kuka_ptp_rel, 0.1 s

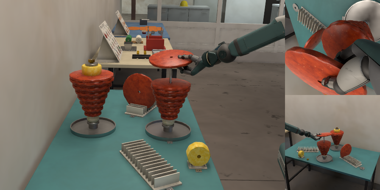R joints -59 18 102 -6 172, 431 588 352, 43 88 20, 21 12 -97, 8, tips 15 35 124, 21 57 125, 5 59 125. Torso joints 474. Base. Camera -1013 484 665, 93 17 -31, 19 -98 2

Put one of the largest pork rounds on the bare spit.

PTP_REL {A1 0.00, A2 0.26, A3 0.13, A4 -0.38, A5 0.00}
GRIP(0.0)
SET_index({index_x -0.2, index_y 1.2, index_z 0.8})
